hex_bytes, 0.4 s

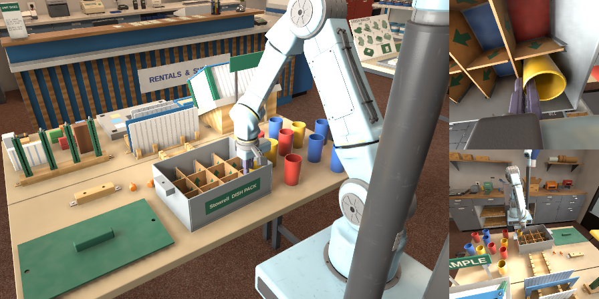R 55 569 859, 1 100 0, 81 -1 58, 4. Base. Camera 661, -1 50 87, 100 3 0

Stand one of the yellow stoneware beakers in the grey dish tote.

8008018137EE7F07FEFFF800800800
